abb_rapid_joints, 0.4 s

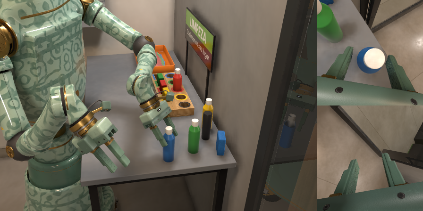R joints 24 12 11 123 150 127 43, 512 -333 214, 64 0 -77, 77 -1 64, 41. L joints 66 9 -84 85 53 -86 -88, 548 -36 96, 56 -13 -82, -23 -97 0, 58. Torso joints 348. Base. Camera 824 -864 763, -30 80 -52, 94 35 0
T_ROB_R: MoveAbsJ [23.6,12.2,10.9,123.1,150.4,127.2,42.8], vmax, fine, tool0;
T_ROB_R: g_MoveTo 41.2;
T_ROB_L: MoveAbsJ [66.2,9.2,-84.5,85.0,52.8,-85.6,-87.5], vmax, fine, tool0;
T_ROB_L: g_MoveTo 58.5;
Set_torso [347.8];
Set_base [0.0,0.0,0.0];

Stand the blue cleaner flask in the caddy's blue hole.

T_ROB_L: MoveAbsJ [66.1,9.2,-84.6,84.6,52.5,-84.9,-87.9], vmax, fine, tool0;
